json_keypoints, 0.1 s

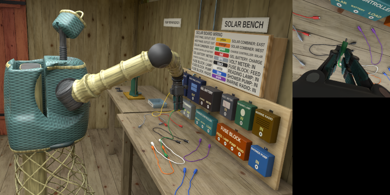R 758 -140 213, 9 -5 -99, -8 -100 4, 14. Base. Camera -95 -1675 726, 36 90 -26, 93 -36 5
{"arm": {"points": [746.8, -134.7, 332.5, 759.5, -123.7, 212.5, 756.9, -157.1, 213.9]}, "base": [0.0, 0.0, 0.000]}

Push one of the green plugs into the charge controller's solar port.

{"arm": {"points": [766.3, -113.6, 288.7, 779.1, -109.1, 169.0, 777.5, -129.0, 169.8]}}
